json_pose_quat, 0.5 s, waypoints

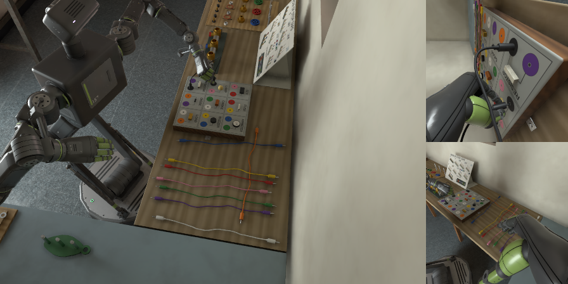R 322 -279 378, -31 38 -87, 77 64 1, 96, tips 15 -12 123, 21 106 124, 4 106 125, -13 107 122, -28 104 102. L 347 457 68, 65 27 -71, -34 94 4, 2, tips 14 -34 125, 16 -58 126, 7 -45 63, -10 -43 56, -22 -42 51. Base. Camera 930 -627 1247, -27 52 -81, 87 49 2
{"right": {"position": [0.322, -0.279, 0.378], "rotation": [0.230, -0.410, -0.875, -0.112], "gripper": 0.096, "thumb": [0.015, -0.012, 0.123], "index": [0.021, 0.106, 0.124], "middle": [0.004, 0.106, 0.125], "ring": [-0.013, 0.107, 0.122], "little": [-0.028, 0.104, 0.102]}, "left": {"position": [0.347, 0.457, 0.068], "rotation": [0.373, -0.153, 0.911, 0.083], "gripper": 0.002, "thumb": [0.014, -0.034, 0.125], "index": [0.016, -0.058, 0.126], "middle": [0.007, -0.045, 0.063], "ring": [-0.010, -0.043, 0.056], "little": [-0.022, -0.042, 0.051]}, "base": [0.000, 0.000, 0.000]}

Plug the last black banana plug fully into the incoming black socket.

{"right": {"rotation": [0.227, -0.415, -0.874, -0.110]}, "left": {"position": [0.347, 0.457, 0.064], "rotation": [0.372, -0.154, 0.912, 0.081], "gripper": 0.001, "thumb": [0.016, -0.049, 0.120], "index": [0.018, -0.042, 0.121], "ring": [-0.010, -0.043, 0.057]}}
